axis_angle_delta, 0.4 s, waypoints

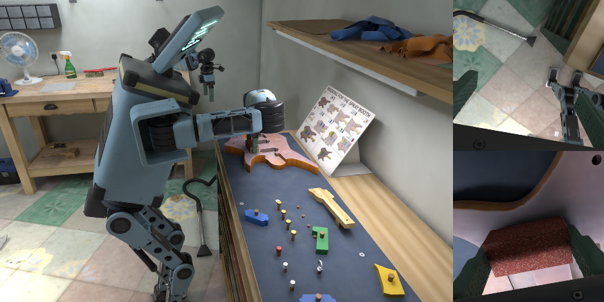R 453 10 73, 0 0 -100, 11 99 0, 79. L 374 416 190, 1 0 -100, -2 -100 0, 110. Base. Camera -54 -1164 711, 28 84 -46, 95 -32 -2

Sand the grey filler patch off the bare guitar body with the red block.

right position: 0.2 4.8 -0.8; rotation: -0.91 -0.06 0.42 0.2; gripper: 6.9
left position: 0.1 -0.1 0.0; rotation: 0.92 0.38 -0.03 0.1
base: 0.0 0.0 0.0
